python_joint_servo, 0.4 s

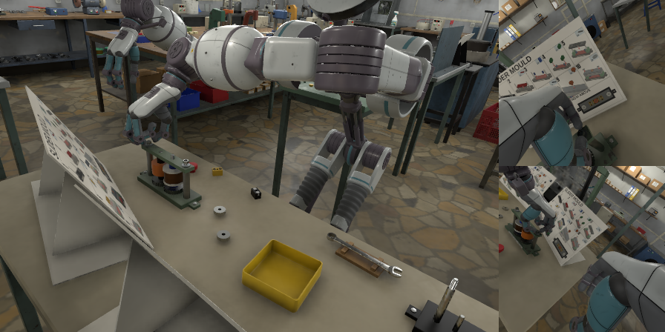R joints 17 77 42 115 90 -81 -1, 574 -531 204, 1 0 -100, 94 35 1, 51, tips 21 22 153, 30 93 155, 6 94 154. L joints 136 8 -99 102 64 -80 91, 688 -225 113, -1 2 -100, -99 12 1, 5, tips 24 -40 133, 27 -77 135, 8 -54 90. Torso joints 350. Base. Camera 1152 532 514, -67 -57 -47, -67 74 7
right.servo_j([0.297, 1.352, 0.727, 2.011, 1.576, -1.407, -0.024])
right.gripper.move(0.051)
right.move_thumb(0.021, 0.022, 0.153)
right.move_index(0.030, 0.093, 0.155)
right.move_middle(0.006, 0.094, 0.154)
left.servo_j([2.368, 0.139, -1.732, 1.773, 1.119, -1.396, 1.592])
left.gripper.move(0.005)
left.move_thumb(0.024, -0.040, 0.133)
left.move_index(0.027, -0.077, 0.135)
left.move_middle(0.008, -0.054, 0.090)
torso.move(0.350)
base.move(0.000, 0.000, 0.000)

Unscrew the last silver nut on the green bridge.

right.servo_j([0.297, 1.355, 0.726, 2.010, 1.577, -1.408, -0.024])
left.servo_j([2.310, 0.276, -1.691, 1.763, 1.272, -0.969, 0.790])
left.gripper.move(0.006)
left.move_thumb(0.024, -0.040, 0.134)
left.move_middle(0.008, -0.054, 0.093)
